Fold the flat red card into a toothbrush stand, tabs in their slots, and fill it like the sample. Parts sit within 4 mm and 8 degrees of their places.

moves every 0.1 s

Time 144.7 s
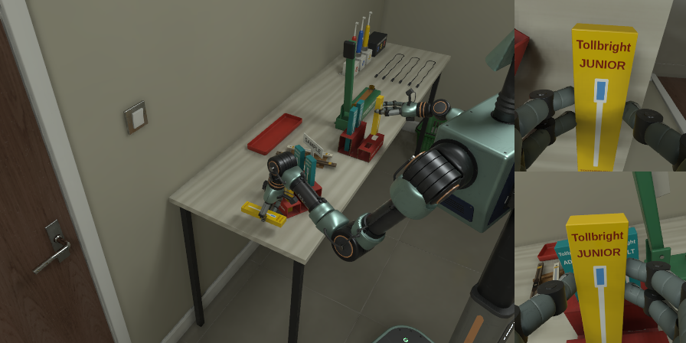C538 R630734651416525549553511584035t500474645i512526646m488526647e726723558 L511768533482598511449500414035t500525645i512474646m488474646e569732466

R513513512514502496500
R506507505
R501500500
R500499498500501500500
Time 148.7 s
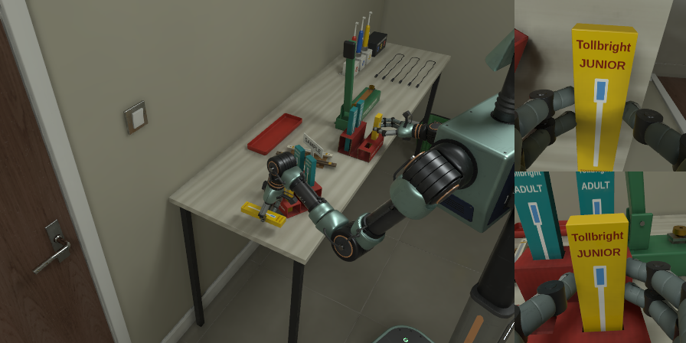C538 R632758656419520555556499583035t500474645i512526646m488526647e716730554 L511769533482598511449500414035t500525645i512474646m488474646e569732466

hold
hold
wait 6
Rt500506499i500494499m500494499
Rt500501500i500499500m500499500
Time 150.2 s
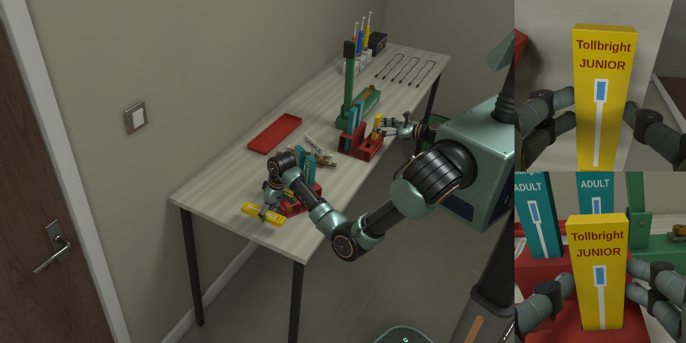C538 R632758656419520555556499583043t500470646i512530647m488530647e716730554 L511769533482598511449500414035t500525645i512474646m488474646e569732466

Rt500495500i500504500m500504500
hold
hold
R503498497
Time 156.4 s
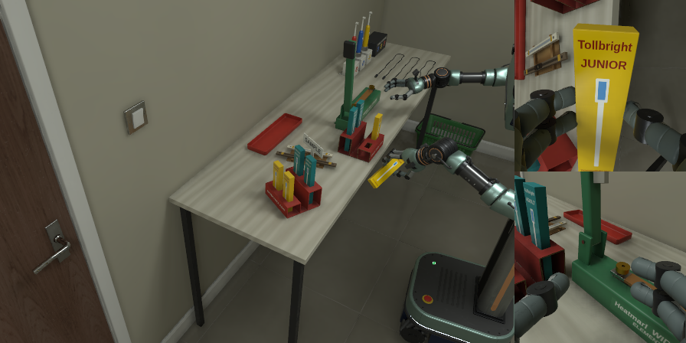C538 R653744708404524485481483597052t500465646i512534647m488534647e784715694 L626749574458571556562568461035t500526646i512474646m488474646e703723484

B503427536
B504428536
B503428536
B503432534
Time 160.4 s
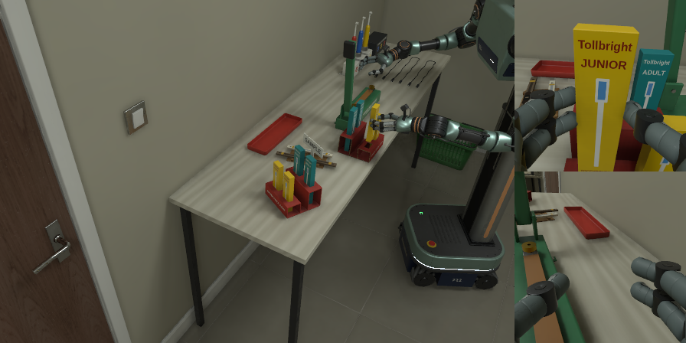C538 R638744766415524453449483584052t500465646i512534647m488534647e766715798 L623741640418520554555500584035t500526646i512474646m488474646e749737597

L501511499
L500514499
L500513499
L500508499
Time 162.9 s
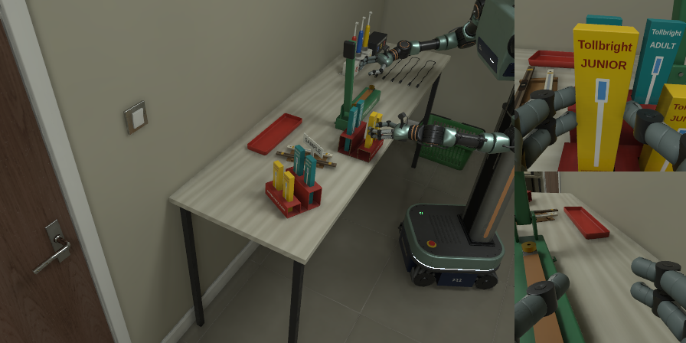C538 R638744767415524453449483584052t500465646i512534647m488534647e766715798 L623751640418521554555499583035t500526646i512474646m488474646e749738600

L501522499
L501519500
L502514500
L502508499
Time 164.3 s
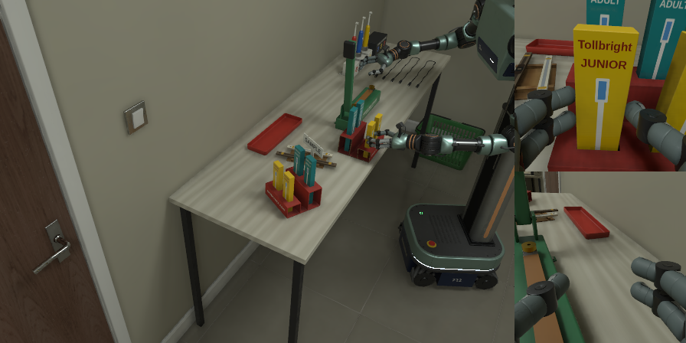C538 R638744767415524453449483584052t500465646i512534647m488534647e766715798 L623761640418521554555499584041t500529646i512472646m488472646e749739603

Lm500495500
Li500496500m500496500
hold
hold
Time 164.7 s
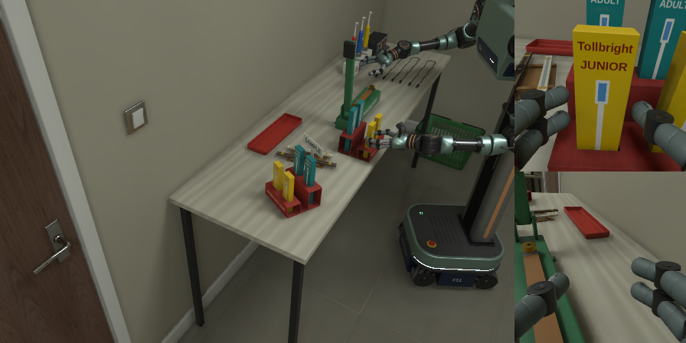C538 R638744767415524453449483584052t500465646i512534647m488534647e766715798 L623761640418521554555499584052t500535646i512467646m488467646e749739603

L505498497
L511496493
L517495488
L521494486
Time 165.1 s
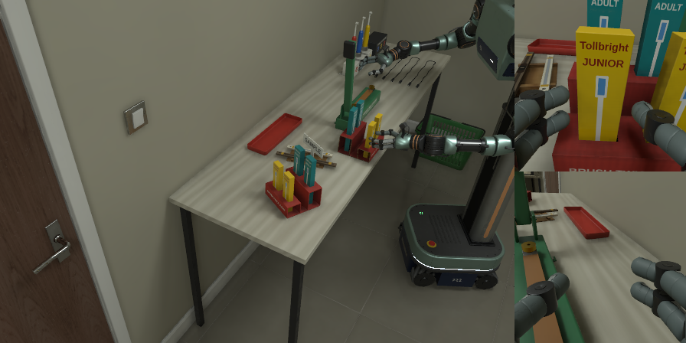C538 R638744767415524453449483584052t500465646i512534647m488534647e766715798 L626760638418521554555499584052t500536646i512466646m488466646e753738599

L518495488
L509497494
hold
hold
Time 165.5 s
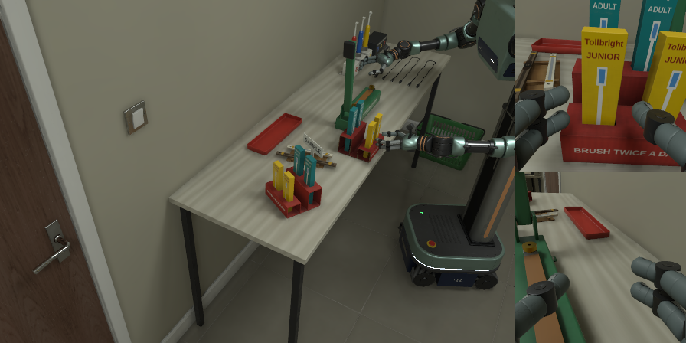C538 R638744766415524453449483584052t500465646i512534647m488534647e766715798 L631759635418521554555499584052t500536646i512466646m488466646e757736594

hold
hold
L515499484499501499500t500504499i500495500m500496500
L529497471498501498500t500509499i500491500m500491500
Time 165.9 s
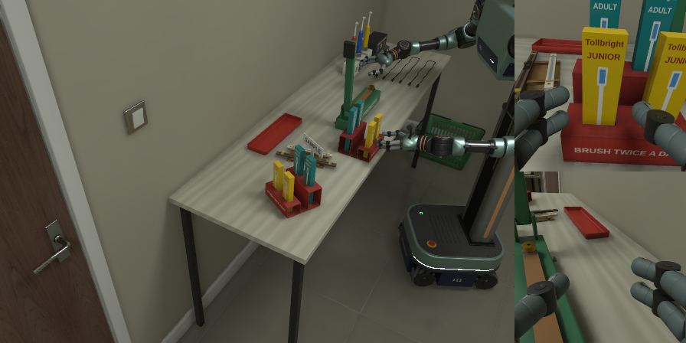C538 R638744767415524453449483584052t500465646i512534647m488534647e766715798 L633759633419522554555499583054t500536646i512466646m488466646e758734591

L537492472t500508500i500491500
L537486480501499501500
L526488490
L511494497501499501500
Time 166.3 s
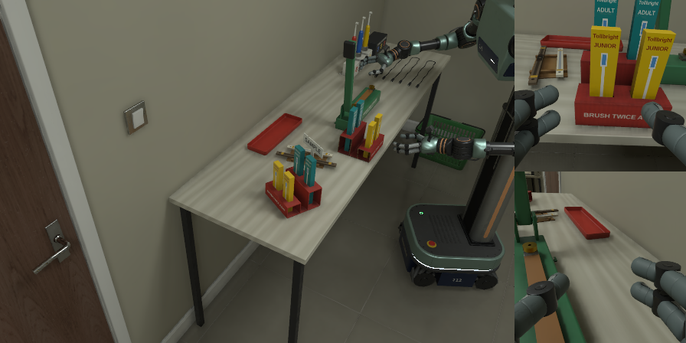C538 R639744766415524453449483584052t500465646i512534647m488534647e766715798 L646755624419523554555499583069t500544646i512458646m488458646e769721573

L501498500
hold
hold
hold
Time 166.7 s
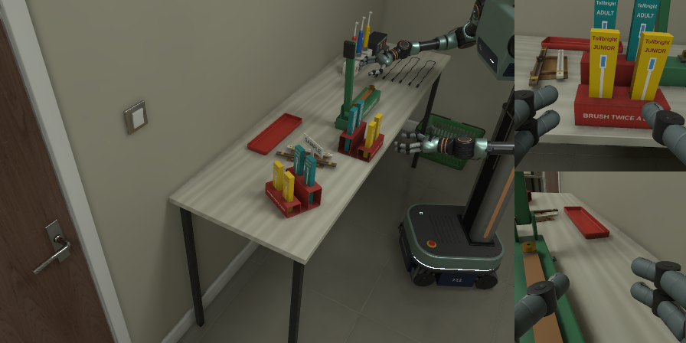C538 R638744767415524453449483584052t500465646i512534647m488534647e766715798 L647754624418522554555499584070t500544646i512457646m488458646e769721573

hold
hold
hold
hold
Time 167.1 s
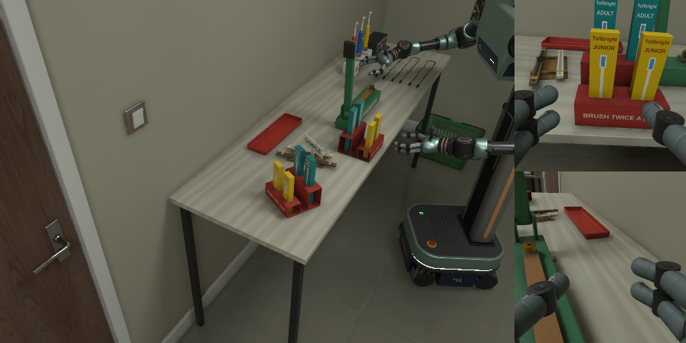C538 R638744766415524453449483584052t500465646i512534647m488534647e766715798 L647754624418522554555499584070t500544646i512457646m488458646e769721573

hold
hold
hold
hold
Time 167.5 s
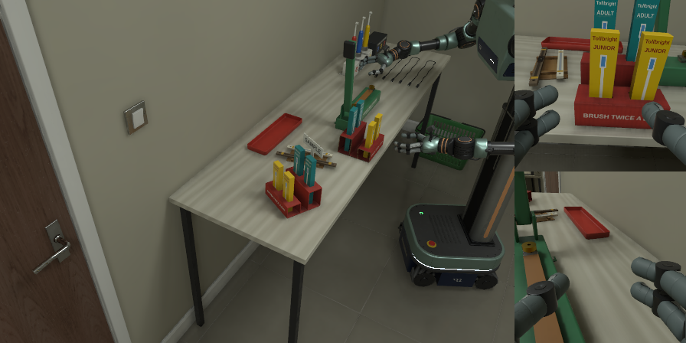C538 R638744766415524453449483584052t500465646i512534647m488534647e766715798 L647754624418522554555499584070t500544646i512457646m488458646e769721573

done
